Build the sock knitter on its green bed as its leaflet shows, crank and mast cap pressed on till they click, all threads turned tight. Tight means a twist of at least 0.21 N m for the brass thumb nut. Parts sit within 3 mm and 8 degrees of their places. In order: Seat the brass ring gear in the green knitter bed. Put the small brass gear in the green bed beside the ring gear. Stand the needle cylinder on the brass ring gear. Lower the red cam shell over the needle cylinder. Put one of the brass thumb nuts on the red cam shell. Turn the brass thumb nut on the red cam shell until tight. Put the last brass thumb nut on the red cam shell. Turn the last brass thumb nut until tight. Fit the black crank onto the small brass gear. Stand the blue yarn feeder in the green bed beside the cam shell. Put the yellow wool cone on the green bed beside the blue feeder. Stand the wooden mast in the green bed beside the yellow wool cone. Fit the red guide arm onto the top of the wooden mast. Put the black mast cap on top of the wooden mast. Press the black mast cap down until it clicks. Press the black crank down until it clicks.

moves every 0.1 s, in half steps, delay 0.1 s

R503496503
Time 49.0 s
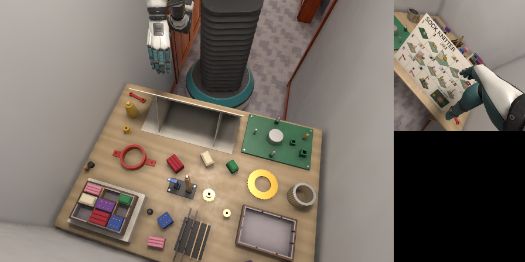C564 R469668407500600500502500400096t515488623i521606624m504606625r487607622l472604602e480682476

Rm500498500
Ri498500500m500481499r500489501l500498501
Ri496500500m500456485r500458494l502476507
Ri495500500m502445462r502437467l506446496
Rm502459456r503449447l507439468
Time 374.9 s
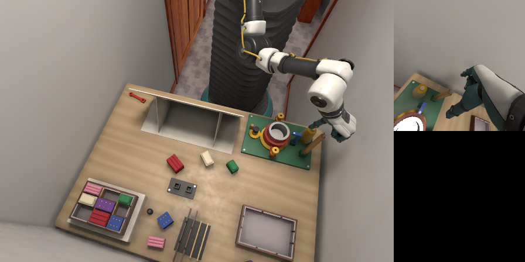C564 R607678335500600500594500465069t515490623i515604624m507543574r490541566l479539560e548656407

hold
hold
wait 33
R486496498500502502500t500504502i499497501
R469494490500506504500t500510502i499495501
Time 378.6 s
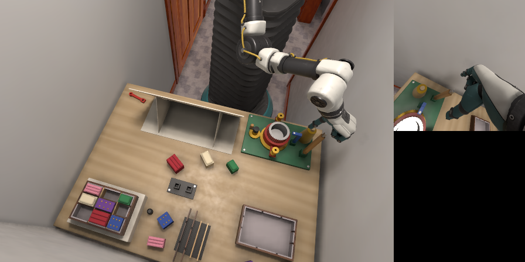C564 R607678335500600500594500465070t515488623i515604624m507543574r490541566l479539560e548656407

R444490483500514504500i500495501
R427486477500520504500t500511500i500491500
R413476476502524504500t500506500
R411466478502526504500t500504501i500494501m500500499l500500499
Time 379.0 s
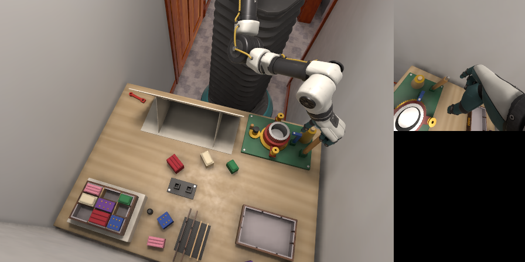C564 R595677330497600501589503455053t515501625i515594626m507543574r490541566l479539560e540654405

R414450490504528500500t500502500i500497500m499500500l501500500
R426436501505526495500t501506495i500490489
R442424507503520492500t500508489
R459426507499512492500t500511483i501490484
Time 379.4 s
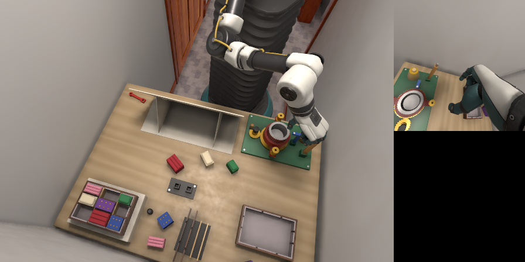C564 R578666328499600505579504439041t516507623i515583621m506543574r490541566l479539560e521647403

R470446502496506497500t501509486i502491490
R475468495494502501500t501510492i502491494
R487486493t500502500i500500499m501500499l500500499
Rt500504499i500498500m501500500l499500500
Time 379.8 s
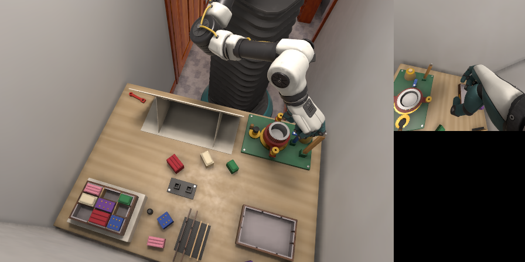C564 R571657327501600501577500436023t516520607i517573608m506543574r490541566l479539560e507635402

Ri500496499m500500499l500500499
Rt500507497i501491497m500500497r500500497l500501498
Rt500501499i500499500m500500501r500500501l501500500
Rl500500501
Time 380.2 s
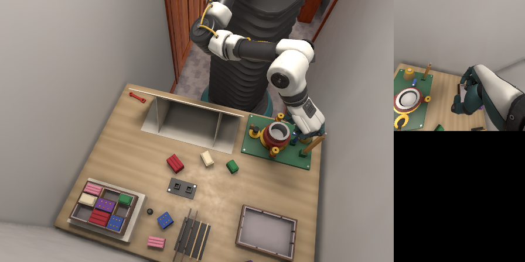C564 R572657327501600502577500436017t516524606i517568606m506543572r490541564l479539558e507635402

Rr500500502 B500500498
Ri500502500 B500500490
Ri500501500 B500500479
B499500468
